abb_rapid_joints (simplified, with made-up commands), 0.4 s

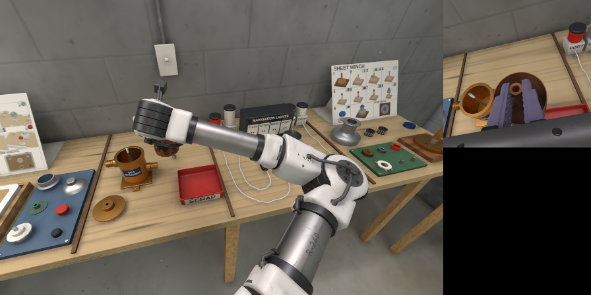R joints 64 92 -69 129 -126 82 66, 776 -8 255, 82 -3 -57, -4 -100 -1, 15. Torso joints 633. Base. Head -18 39. Camera 252 -26 575, 74 -23 -63, -30 -95 0
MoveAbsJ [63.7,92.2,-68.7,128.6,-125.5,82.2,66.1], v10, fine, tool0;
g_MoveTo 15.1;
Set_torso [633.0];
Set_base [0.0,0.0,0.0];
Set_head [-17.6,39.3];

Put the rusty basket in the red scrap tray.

MoveAbsJ [76.1,87.3,-71.9,136.8,-130.3,84.0,68.0], v300, fine, tool0;
g_MoveTo 0.0;
Set_base [-0.1,0.1,0.0];
